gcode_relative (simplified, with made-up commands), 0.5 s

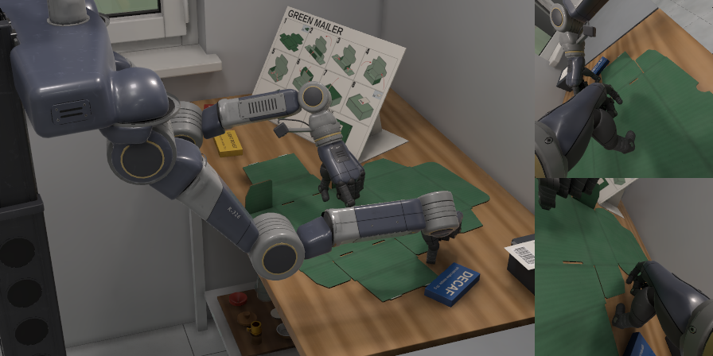R 675 -190 808, 18 12 -98, 60 78 21, 27, tips 16 18 106, 16 76 107, 6 43 74, -10 40 66, -21 39 59. L 539 -23 845, 0 0 -100, -11 99 0, 40, tips 15 -9 115, 15 -84 117, 6 -44 74, -10 -40 66, -21 -39 60. Base. Camera -191 -1319 1769, 35 79 -50, 91 -41 0

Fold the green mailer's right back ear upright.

T1 G91 G1 X-34.7 Y-4.4 Z-1.3
T2 G91 G1 X-0.9 Y0.1 Z-0.4
